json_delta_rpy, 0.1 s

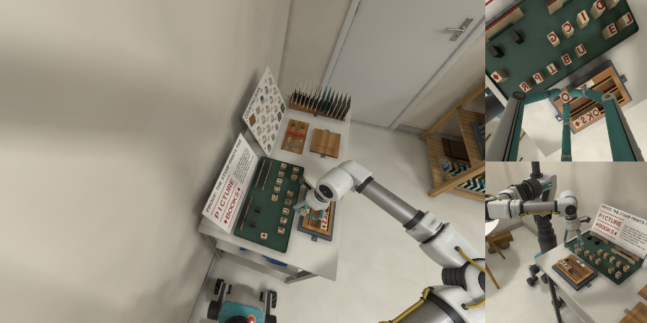R 533 -184 91, 7 5 -100, 34 -94 -3, 23, tips 0 -20 200, 12 7 199, -17 11 200. Camera 188 7 935, 53 11 -84, 20 -98 -1

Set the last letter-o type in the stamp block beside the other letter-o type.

{"arm": {"position": {"x": 9.9, "y": -20.9, "z": 0.2}, "rotation": {"roll": 0.3, "pitch": -0.2, "yaw": 0.4}, "grip": 0.05}}
